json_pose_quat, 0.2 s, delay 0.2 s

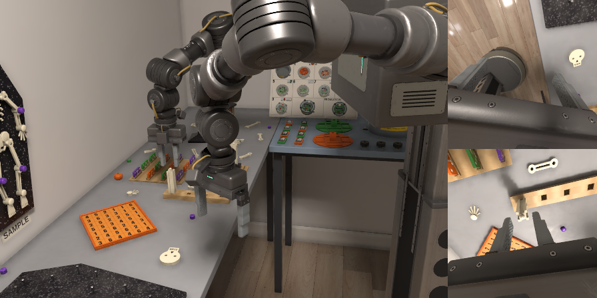R 621 -222 122, 0 0 -100, -96 30 0, 34. L 471 261 190, 0 0 -100, 67 -74 0, 110. Base. Camera 477 1040 655, -2 -93 -37, -100 4 -5
{"right": {"position": [0.621, -0.222, 0.122], "rotation": [0.000, -0.593, 0.805, 0.000], "gripper": 0.034}, "left": {"position": [0.471, 0.261, 0.190], "rotation": [0.002, 0.932, 0.362, -0.001], "gripper": 0.110}, "base": [0.000, 0.000, 0.000]}

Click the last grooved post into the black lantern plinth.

{"right": {"position": [0.621, -0.222, 0.110], "rotation": [0.001, -0.593, 0.805, 0.000]}, "left": {"position": [0.471, 0.261, 0.189]}}
